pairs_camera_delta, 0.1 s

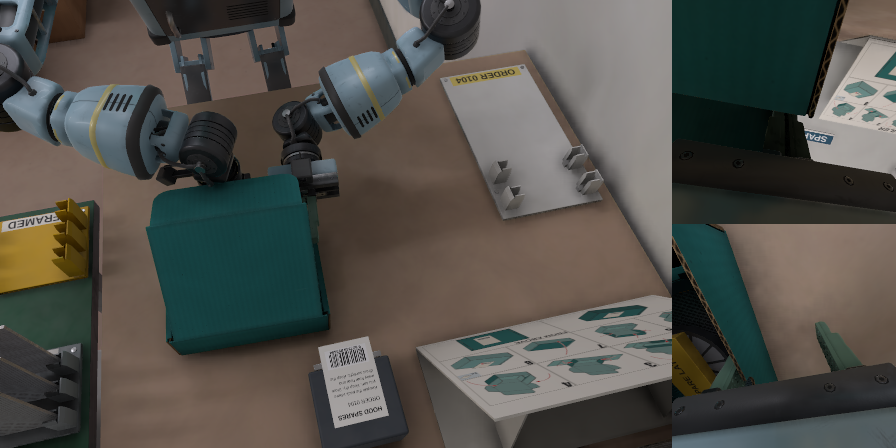R -178 -4 885, 1 52 85, -18 -84 52, 72. L -40 16 775, 13 89 -45, 99 -13 2, 2. Base. Camera 799, 0 -50 -87

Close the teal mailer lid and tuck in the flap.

R: position x=-1 y=-20 z=-36 | L: position x=-2 y=-1 z=+2 rotation rx=-0.2 ry=+1.3 rz=+1.2 grip=-2 | base forward=+0 left=+0 turn_left=+0.0
